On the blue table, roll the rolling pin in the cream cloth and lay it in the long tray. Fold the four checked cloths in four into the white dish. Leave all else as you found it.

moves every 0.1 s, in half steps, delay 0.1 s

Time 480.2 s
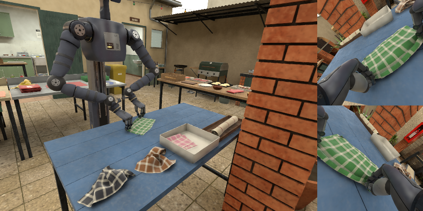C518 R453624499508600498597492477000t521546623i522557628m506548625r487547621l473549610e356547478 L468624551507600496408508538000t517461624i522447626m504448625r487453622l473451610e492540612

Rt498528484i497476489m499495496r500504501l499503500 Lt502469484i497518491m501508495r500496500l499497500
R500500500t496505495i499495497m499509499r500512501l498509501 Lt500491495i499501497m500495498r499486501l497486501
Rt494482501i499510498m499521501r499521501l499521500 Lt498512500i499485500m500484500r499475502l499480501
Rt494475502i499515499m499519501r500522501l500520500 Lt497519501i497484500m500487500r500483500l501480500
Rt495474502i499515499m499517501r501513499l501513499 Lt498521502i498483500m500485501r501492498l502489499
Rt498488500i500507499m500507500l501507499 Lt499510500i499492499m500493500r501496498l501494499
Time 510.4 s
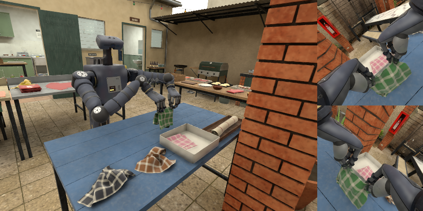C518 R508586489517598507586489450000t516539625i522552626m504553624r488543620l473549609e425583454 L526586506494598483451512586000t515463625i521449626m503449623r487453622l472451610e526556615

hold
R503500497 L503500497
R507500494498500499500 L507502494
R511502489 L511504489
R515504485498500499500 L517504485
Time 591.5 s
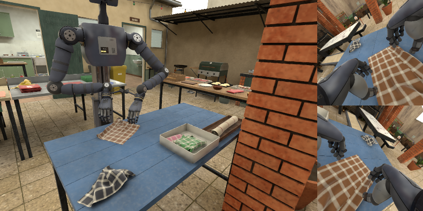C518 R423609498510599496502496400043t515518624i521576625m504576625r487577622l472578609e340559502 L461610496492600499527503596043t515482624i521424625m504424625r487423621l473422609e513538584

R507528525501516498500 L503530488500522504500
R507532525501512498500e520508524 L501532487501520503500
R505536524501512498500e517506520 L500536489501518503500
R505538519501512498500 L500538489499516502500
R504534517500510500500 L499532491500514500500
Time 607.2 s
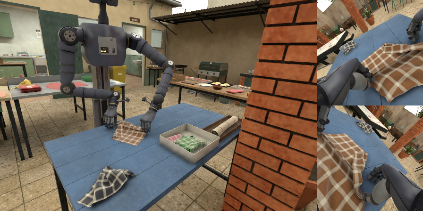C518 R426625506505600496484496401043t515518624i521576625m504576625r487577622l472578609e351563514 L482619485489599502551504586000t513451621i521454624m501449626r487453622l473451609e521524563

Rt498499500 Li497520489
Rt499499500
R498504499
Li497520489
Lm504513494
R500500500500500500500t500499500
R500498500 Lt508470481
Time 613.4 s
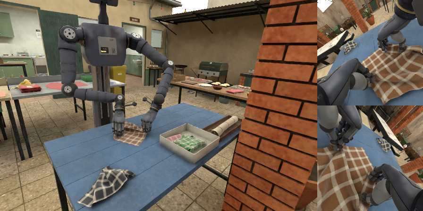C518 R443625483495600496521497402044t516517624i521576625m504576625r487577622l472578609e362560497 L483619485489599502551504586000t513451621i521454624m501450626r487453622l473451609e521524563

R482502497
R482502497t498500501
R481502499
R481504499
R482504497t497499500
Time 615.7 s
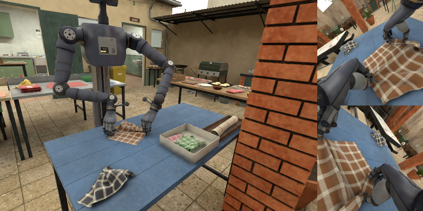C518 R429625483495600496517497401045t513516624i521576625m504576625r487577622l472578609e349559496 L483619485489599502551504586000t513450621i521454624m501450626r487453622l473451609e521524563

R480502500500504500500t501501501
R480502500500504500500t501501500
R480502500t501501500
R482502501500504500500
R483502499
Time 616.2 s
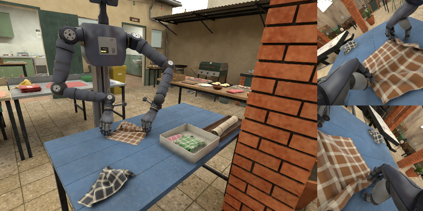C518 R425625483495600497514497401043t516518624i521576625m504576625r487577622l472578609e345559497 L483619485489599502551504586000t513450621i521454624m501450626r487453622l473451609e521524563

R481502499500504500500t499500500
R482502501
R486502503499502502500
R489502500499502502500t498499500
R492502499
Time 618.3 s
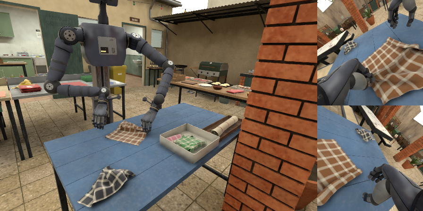C518 R416614484500600496500496400044t515517624i521576625m504576625r487577622l472578609e337557498 L483619485489599502551504586000t513450621i521454624m501450626r487453622l473451609e521524563

R512492512500508500500
R515494515500510500500
R518496519500510500500
R524494521500508500500
R527494524500508500500
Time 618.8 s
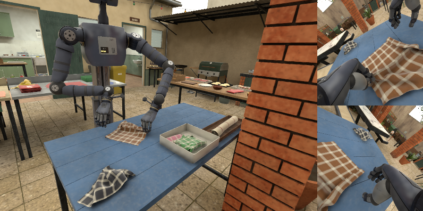C518 R422612489500600496491496401044t515517624i521576625m504576625r487577622l472578609e343560503 L483619485489599502551504586000t513450621i521454624m501450626r487453622l473451609e521524563

R530496528500508500500
R531498528500508500500e542510520
R532498531500508500500e544508519
R534498532500508500500
R531498528500508500500
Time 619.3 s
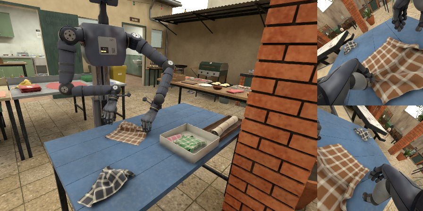C518 R430611496500600496483496401044t515517624i521576625m504576625r487577622l472578609e355563510 L483619485489599502551504586000t513450621i521454624m501450626r487453622l473451609e521524563

R526498522500506500500
R517500516
R511500509500502500500
hold
hold
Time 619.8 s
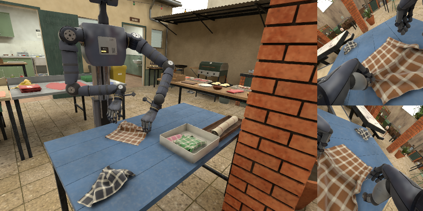C518 R435611500499600496480496402044t515517624i521576625m504576625r487577622l472578609e360563513 L483619485489599502551504586000t513450621i521454624m501450626r487453622l473451609e521524563

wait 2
R501500498t500492500i500508500m500508500r500509500l500509500
R504500495t500488500i500512500m500512500r500513500l500512500
R508500491501500498500r500510500
R511500485i500505500
R514502478499502497500m500502500l500501500
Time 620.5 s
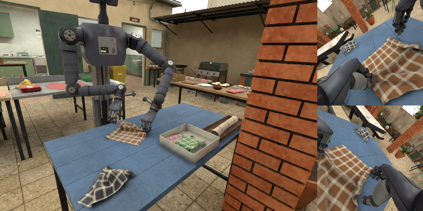C518 R436611498500600496480497402067t515506624i521588625m504588625r487589622l472590609e361563513 L483619485489599502551504586000t513450621i521454624m501450626r487453622l473451609e520524563

R517502475500502496500
R517502475500500496500
R515504474500500496500
R514504473499502497500l500501500
R513506475497502497500e509498484
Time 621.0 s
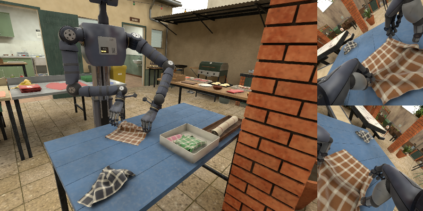C518 R440612491503600496479497402068t515505624i521588626m504589625r487589622l472590609e364563510 L483619485489599502551504586000t513450621i521454624m501450626r487453622l473451609e521524563

R511506479498500495500
R511506479500500496500
R509508478500502496500
R509508480
R509512480499502497500
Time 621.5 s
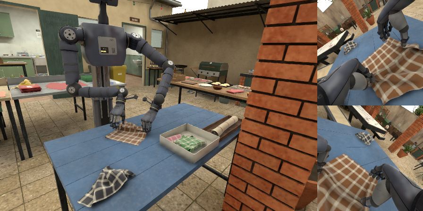C518 R443614485507600495477497403068t515505624i521588626m504589625r487589622l472591609e365562507 L483619485489599502551504586000t513450621i521454624m501450626r487453622l473451609e521524563

R509516480500502496500
R507520479
R504524480500500496500
R501526487
R500526494501502498500
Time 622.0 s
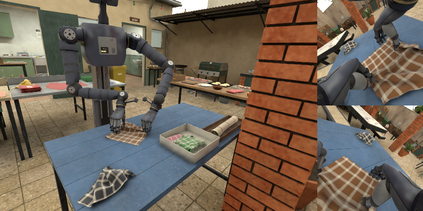C518 R445620479511599495476497403068t515505624i521588626m504589625r487589622l472591609e366562506 L483619485489599502551504586000t513450621i521454624m501450626r487453622l473451609e521524563

R501522498
R500518500
R500512500
R500508500
hold
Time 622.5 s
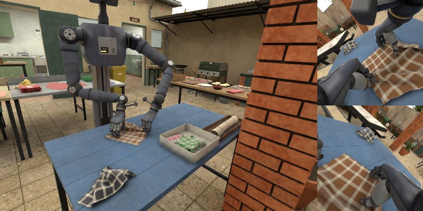C518 R446624479511599495476498403068t515505624i521588626m504589625r487589622l472591609e367562506 L483619485489599502551504586000t513450621i521454624m501450626r487453622l473451609e521524563

hold
hold
R497500501
R495500502
R490500502
R488500503e488500493
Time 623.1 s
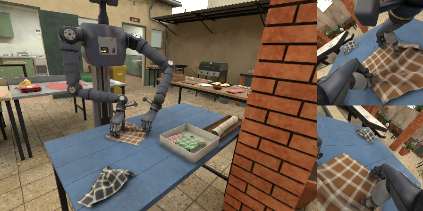C518 R445625479511599495476498403068t515505624i521588626m504589625r487589622l472591609e366562506 L483619485489599502551504586000t513450621i521454624m501450626r487453622l473451609e521524563

R483500504
R481498505
R478500506
R477500508
R479500508
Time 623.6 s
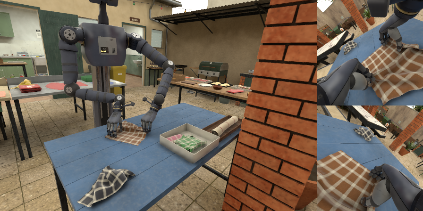C518 R439625481511599495476498403068t515505624i521588626m504589625r487589622l472591609e361562506 L483619485489599502551504586000t513450621i521454624m501450626r487453622l473451609e521524563

R478500506
R478500506
R480500507
R480500507
R478500506498500499500
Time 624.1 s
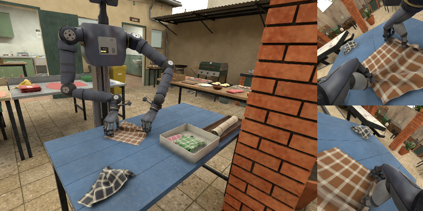C518 R433625483511599495476497403068t515505624i521588626m504589625r487589622l472591609e355562507 L483619485489599502551504586000t513450621i521454624m501450626r487453622l473451609e521524563

R482500506
R486500503
R490500502
R495502502
hold
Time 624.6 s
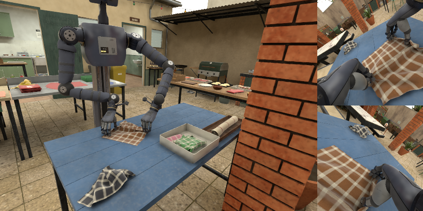C518 R430625484511599494476497403068t515505624i521588626m504589625r487589622l472591609e351562507 L483619485489599502551504586000t513450621i521454624m501450626r487453622l473451609e521524563

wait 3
R497498501
R495498502
R492500503
R488502503
R483500504
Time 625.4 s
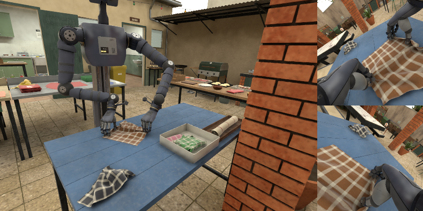C518 R429625484511599494476497403068t515505624i521588626m504589625r487589622l472591609e350562508 L483619485489599502551504586000t513450621i521454624m501450626r487453622l473451609e521524563

R481500505
R480500507502500501500
R478500506
R478500506e481496494
R478500506
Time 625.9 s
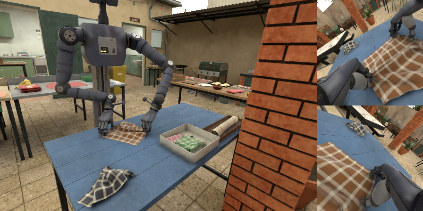C518 R423625486511599495476498403068t515505624i521588626m504589625r487589622l472591609e344561508 L483619485489599502551504586000t513450621i521454624m501450626r487453622l473451609e521524563

R480500507
R479502508
R479502508
R478500506
R481500503
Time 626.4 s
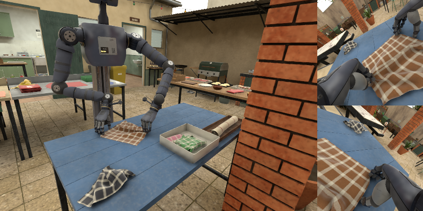C518 R417625488511599495476498403068t515505624i521588626m504589625r487589622l472591609e339560508 L483619485489599502551504586000t513450621i521454624m501450626r487453622l473451609e521524563

R488500503
R492500503
R495500502
hold
hold
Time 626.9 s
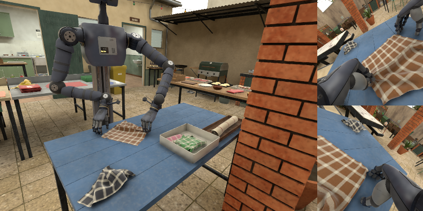C518 R415625489511599495476498403068t515505624i521588626m504589625r487589622l472591609e337559509 L483619485489599502551504586000t513450621i521454624m501450626r487453622l473451609e521524563

R498496499t500504500i500496500m500496500r500496500l500495501
R496492498t500506500i500495500m500493500r500494500l500494501
R496484500501500503500t501511500i500495500m500497500l500495500
R495476502500498504500t500502500m500497500
R497472501500498506500t500504500i500495500m500495500r500495500l500496500
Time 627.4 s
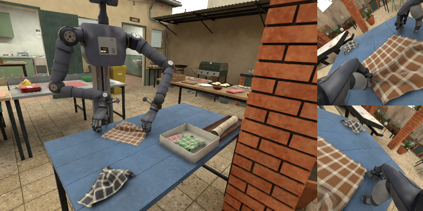C518 R414621489509599495476498403055t516513624i521583626m504584625r487583622l472584609e336559508 L483619485489599502551504586000t513450621i521454624m501450626r487453622l473451609e521524563

R499472502500498506500
R503476503500498506500t500514498i500494499m500497499e509500493
R508480508500498504500t500501500i500499500m500499500
R515484511500498504500
R520486515
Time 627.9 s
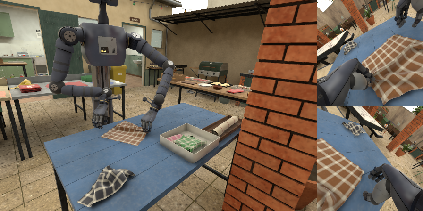C518 R415615490504600495478496402046t515517624i521578625m504579625r487579622l472581610e339560508 L483619485489599502551504586000t513450621i521454624m501450626r487453622l473451609e520524563

R525486519500498504500
R531488524
R537490526501498503500
R540492528501498503500
R537496525501500503500e545508511
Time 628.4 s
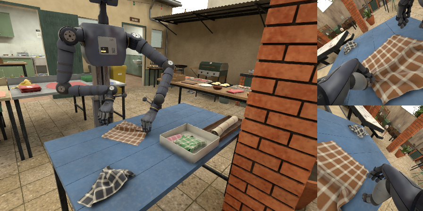C518 R424612497501600496480496402048t515515624i521579625m504579625r487579622l472581610e348562512 L483619485489599502551504586000t513450621i521454624m501450626r487453622l473451609e520524563

R532498522501500503500
R522498514
R514498508
hold
hold
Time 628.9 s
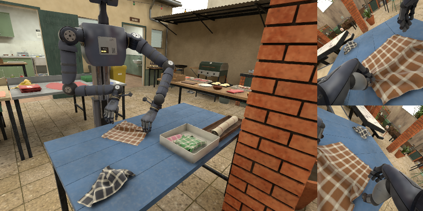C518 R429612500500600496480496402048t515515624i521579625m504579625r487579622l472581610e355563514 L483619485489599502551504586000t513450621i521454624m501450626r487453622l473451609e521524563

hold
R502502501t500491500i500508500m500508500r500509500l500508500
R504504502
R505506504500504500500
R508508506500506500500i500502500l501501500
R510512507500506500500m500501500
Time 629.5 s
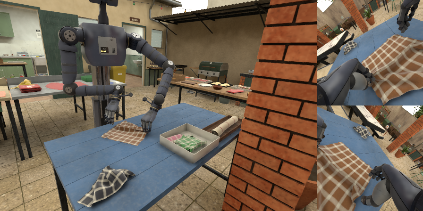C518 R430613501500600496478497402064t515507624i521586626m504586625r487587622l472589609e357563515 L483619485489599502551504586000t513450621i521454624m501450626r487453622l473451609e521524563

R513516505500508500500
R509518504500508500500
R506518502500506500500
R499520502
R500520500
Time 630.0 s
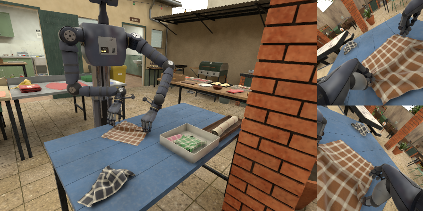C518 R433618502500600496472496404065t515506624i521587626m504587625r487588622l473588610e360563518 L483619485489599502551504586000t513450621i521454624m501450626r487453622l473451609e521524563

R500522500
R500520500
R500518500
R500514500
R500510500
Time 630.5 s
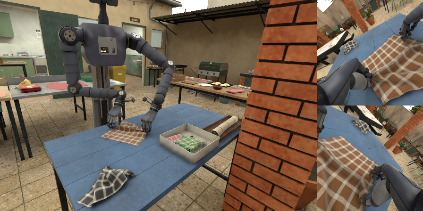C518 R433623502500600496472496404065t515506624i521587626m504587625r487588622l473588610e361563518 L483619485489599502551504586000t513450621i521454624m501450626r487453622l473451609e521524563

R500506500
hold
hold
R500500500
R500504500
R500510500
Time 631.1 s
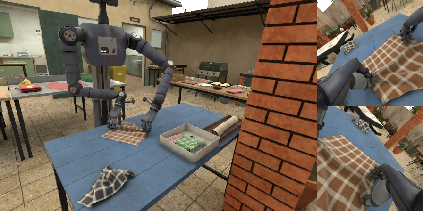C518 R433624502500600496472497404065t515506624i521587626m504587625r487588622l473588610e361563519 L483619485489599502551504586000t513450621i521454624m501450626r487453622l473451609e521524563

R500512500
R498512499
R498510499
R498508499
R497506501497500501500
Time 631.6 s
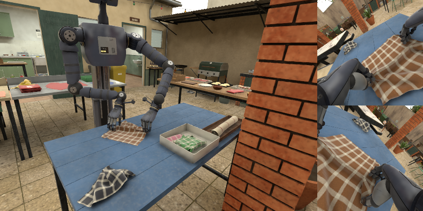C518 R433625502500600497472498404065t514506624i521587626m504587625r487588622l473588610e361563519 L483619485489599502551504586000t513450621i521454624m501450626r487453622l473451609e520524563

Rt502500501
hold
Rt503500500
Rt503500500
R498506499
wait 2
Rt502504500i500497500m500496500r500496500l500499500
Rt501505500i500496500m500495500r500495500l500498500
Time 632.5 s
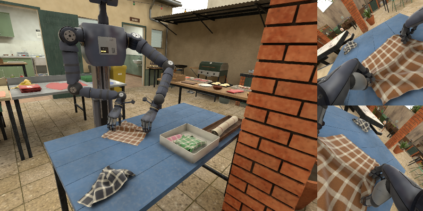C518 R433625502500600497472497404065t514506624i521587626m504587625r487587622l473588610e361563519 L483619485489599502551504586000t513450621i521454624m501450626r487453622l473451609e521524563

Ri500496500m500495500l499499499
Rt501505500i500496500m500495500r500495500l499502499
Rt501506500i500495500m500495500r500495500l499503498
Ri500495500m500495500r500495500l499503498
Rt501506500i500495500m500495500r500495500l499508498
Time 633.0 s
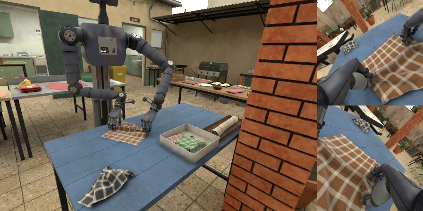C518 R433625502501600497472497404055t514509624i521579626m504578626r487579622l473583611e361563519 L483619485489599502551504586000t513450621i521454624m501450626r487453622l473451609e521524563

Ri500494500m500495500r500495500
Rt500506501i500494500m500495500r500494500
Ri500494500m500495500r500494500
Rt501506500i500494500m500495500r500494500
Ri500494500m500495500r500494500
